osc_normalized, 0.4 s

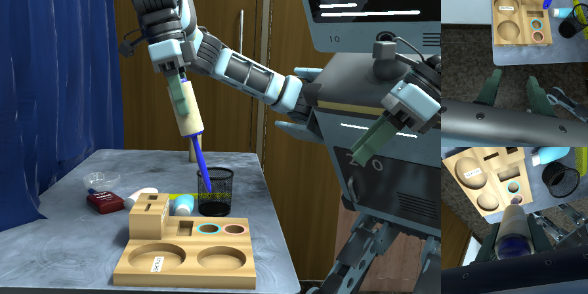R 563 -205 270, -19 21 -96, -76 -65 0, 41. L 455 97 226, 30 -51 -80, -86 -51 0, 42. Base. Camera 1033 373 373, -68 -69 -24, -72 69 3

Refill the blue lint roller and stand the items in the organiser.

[0.143, -0.326, 0.089, -0.251, -0.223, 0.107, 0.29, -0.002, 0.046, 0.000, 0.000, 0.000, 0.000, 0.24, 0.000, 0.000, 0.000]
